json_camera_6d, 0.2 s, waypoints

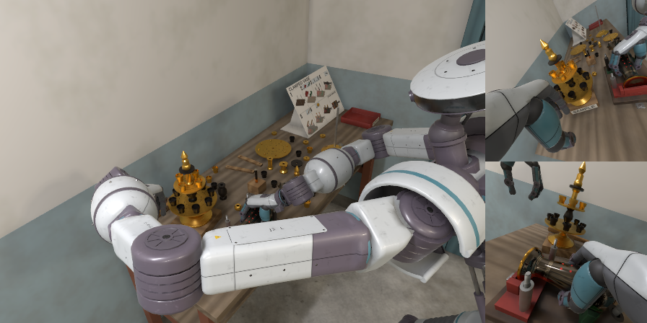R 35 243 1300, -23 86 45, -76 -45 47, 29, tips 21 32 152, 30 83 153, 6 80 154. L -288 188 1160, 7 83 55, -20 56 -81, 43, tips 21 -26 153, 30 -89 155, 5 -90 155. Base. Camera 983, -7 -83 -56
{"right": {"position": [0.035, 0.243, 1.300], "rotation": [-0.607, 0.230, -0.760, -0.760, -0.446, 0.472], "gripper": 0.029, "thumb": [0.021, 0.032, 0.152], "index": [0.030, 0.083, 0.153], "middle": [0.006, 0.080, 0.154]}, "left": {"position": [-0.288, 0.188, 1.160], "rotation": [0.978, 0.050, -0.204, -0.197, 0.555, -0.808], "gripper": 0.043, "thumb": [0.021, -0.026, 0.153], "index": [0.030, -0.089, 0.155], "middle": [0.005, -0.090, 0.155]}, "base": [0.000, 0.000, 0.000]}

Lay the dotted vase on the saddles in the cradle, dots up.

{"right": {"position": [0.036, 0.245, 1.301], "rotation": [-0.607, 0.233, -0.759, -0.760, -0.447, 0.471], "gripper": 0.014, "thumb": [0.026, 0.052, 0.147], "index": [0.030, 0.067, 0.149], "middle": [0.006, 0.075, 0.152]}, "left": {"position": [-0.288, 0.188, 1.159], "rotation": [0.978, 0.050, -0.204, -0.197, 0.556, -0.808], "gripper": 0.043, "thumb": [0.021, -0.025, 0.153], "index": [0.030, -0.089, 0.155], "middle": [0.005, -0.089, 0.155]}, "base": [0.000, 0.000, 0.000]}
